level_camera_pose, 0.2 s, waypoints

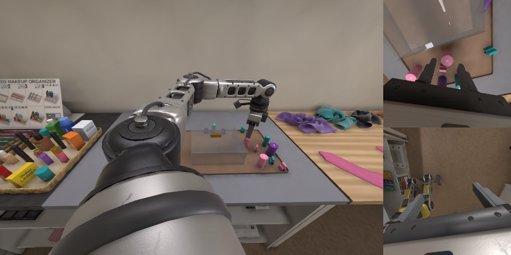R 361 50 -401, 0 100 0, 32 0 -95, 110. L 275 372 481, 0 100 0, 49 1 87, 48. Base. Head 71 36. Camera 1273, 0 58 81, 100 0 0
R590512150500600500532500405110 L569593370500600500549501587048 B500500500 E500500

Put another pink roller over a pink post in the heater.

L569594370500600500549500587048
